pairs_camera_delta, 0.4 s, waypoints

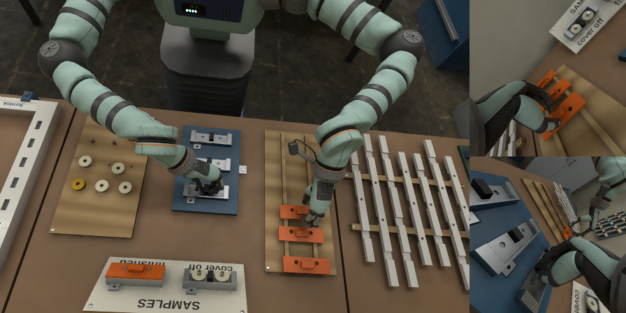R -68 78 677, -9 62 78, 100 7 6, 10, tips 13 26 104, 20 48 106, 5 49 105. L 170 126 659, -12 43 90, 2 -90 43, 26, tips 12 -20 104, 20 -58 105, 5 -59 106. Camera 677, 11 -43 -90

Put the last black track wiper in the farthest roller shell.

R: position x=+0 y=-3 z=-7 rotation rx=+0.0 ry=-0.1 rz=+0.0 grip=+5 thumb thumb_x=+0 thumb_y=-1 thumb_z=+0 index index_x=+0 index_y=+3 index_z=+0 middle middle_x=+0 middle_y=+3 middle_z=+0 | L: position x=+0 y=+0 z=+0 grip=+1 thumb thumb_x=+0 thumb_y=+0 thumb_z=+0 index index_x=+0 index_y=+0 index_z=+0 middle middle_x=+0 middle_y=+0 middle_z=+0
